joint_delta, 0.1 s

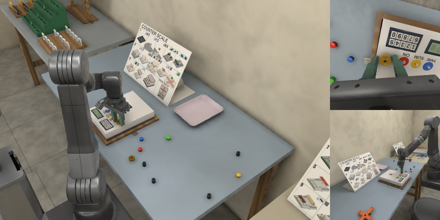R joints -53 22 102 0 56 -143, 343 272 73, 0 0 -100, -28 96 0, 34. Torso joints 382. Base. Camera -113 -708 1050, 45 61 -65, 80 -60 -1

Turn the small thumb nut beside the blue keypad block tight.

R500498501501497478466 B500500500
